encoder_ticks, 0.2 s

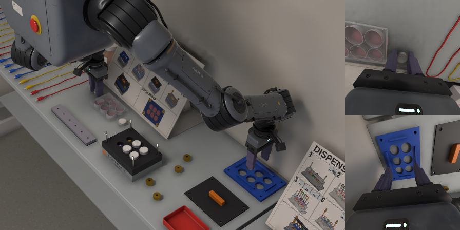R joints 32 30 -42 52 -61 -41 -12, 490 -329 84, 0 0 -100, -100 -2 0, 58. L joints -9 -4 22 80 1 -70 -24, 320 359 18, 0 0 -100, 0 100 0, 29. Torso joints 727. Base. Camera -609 -1149 1381, 51 58 -64, 77 -63 4
2416,2385,1575,2634,1352,1584,1914,58,1947,2003,2296,2953,2065,1255,1778,29,727,0,0,2048

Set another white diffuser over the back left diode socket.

2416,2385,1575,2634,1352,1585,1913,58,1922,1995,2291,3042,2066,1192,1779,0,727,0,0,2048
